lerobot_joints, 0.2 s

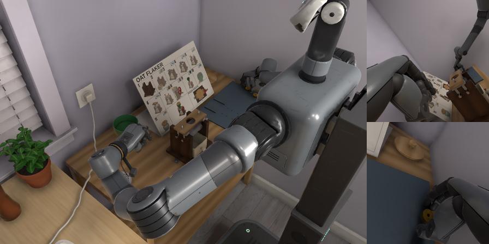R joints -4 55 -22 87 23 -38 50, 512 -497 27, 1 0 -100, 94 -35 1, 40, tips 17 19 123, 26 75 124, 6 75 124, -13 40 67. L joints 11 84 -47 98 -3 57 55, 459 241 245, 16 -65 -74, -18 72 -67, 0, tips 23 -44 80, 24 -48 124, 6 -44 75, -13 -40 67. Torso joints 755. Base. Camera -179 725 1090, 50 -52 -69, -72 -69 0
{"right_j1.pos": -4.0, "right_j2.pos": 54.7, "right_j3.pos": -21.6, "right_j4.pos": 87.2, "right_j5.pos": 22.6, "right_j6.pos": -37.7, "right_j7.pos": 49.6, "right_grip.pos": 41, "right_thumb_x.pos": 17.0, "right_thumb_y.pos": 18.9, "right_thumb_z.pos": 122.9, "right_index_x.pos": 26.1, "right_index_y.pos": 75.1, "right_index_z.pos": 124.4, "right_middle_x.pos": 5.6, "right_middle_y.pos": 75.1, "right_middle_z.pos": 124.3, "right_ring_x.pos": -13.1, "right_ring_y.pos": 40.0, "right_ring_z.pos": 67.1, "left_j1.pos": 10.9, "left_j2.pos": 83.8, "left_j3.pos": -47.3, "left_j4.pos": 98.0, "left_j5.pos": -2.8, "left_j6.pos": 57.3, "left_j7.pos": 55.2, "left_grip.pos": 0, "left_thumb_x.pos": 23.3, "left_thumb_y.pos": -44.2, "left_thumb_z.pos": 80.3, "left_index_x.pos": 23.5, "left_index_y.pos": -47.8, "left_index_z.pos": 124.0, "left_middle_x.pos": 5.6, "left_middle_y.pos": -43.9, "left_middle_z.pos": 74.8, "left_ring_x.pos": -13.1, "left_ring_y.pos": -40.3, "left_ring_z.pos": 66.8, "t1.pos": 755.5, "forward.pos": 0.0, "left.pos": 0.0, "turn_left.pos": 0.0}

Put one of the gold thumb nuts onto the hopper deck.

{"right_j1.pos": -4.0, "right_j2.pos": 54.6, "right_j3.pos": -21.6, "right_j4.pos": 87.1, "right_j5.pos": 22.4, "right_j6.pos": -37.6, "right_j7.pos": 49.7, "right_grip.pos": 39, "right_thumb_x.pos": 17.0, "right_thumb_y.pos": 20.9, "right_thumb_z.pos": 123.0, "right_index_x.pos": 26.1, "right_index_y.pos": 73.1, "right_index_z.pos": 124.4, "right_middle_x.pos": 5.6, "right_middle_y.pos": 73.1, "right_middle_z.pos": 124.3, "right_ring_x.pos": -13.1, "right_ring_y.pos": 40.5, "right_ring_z.pos": 66.7, "left_j1.pos": 10.9, "left_j2.pos": 83.8, "left_j3.pos": -47.3, "left_j4.pos": 98.0, "left_j5.pos": -2.8, "left_j6.pos": 57.4, "left_j7.pos": 55.2, "left_grip.pos": 0, "left_thumb_x.pos": 23.3, "left_thumb_y.pos": -44.7, "left_thumb_z.pos": 80.0, "left_index_x.pos": 23.6, "left_index_y.pos": -46.9, "left_index_z.pos": 123.8, "left_middle_x.pos": 5.6, "left_middle_y.pos": -43.3, "left_middle_z.pos": 75.1, "left_ring_x.pos": -13.0, "left_ring_y.pos": -39.8, "left_ring_z.pos": 66.3, "t1.pos": 755.5, "forward.pos": 0.0, "left.pos": 0.0, "turn_left.pos": 0.0}
